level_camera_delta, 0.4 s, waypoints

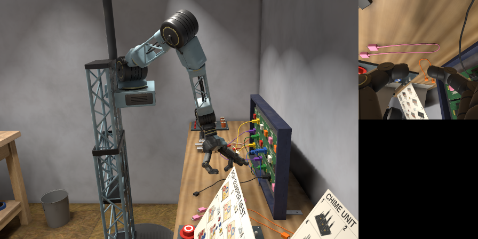R 172 625 1235, 21 88 -43, 93 -5 36, 30, tips 0 -28 158, 30 125 157, 0 26 160, -30 122 159. Base. Camera 753, -1 28 96, 100 5 0

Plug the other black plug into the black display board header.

R440524519503558501500t500500500i500500500m500500500r500503497 B500500500
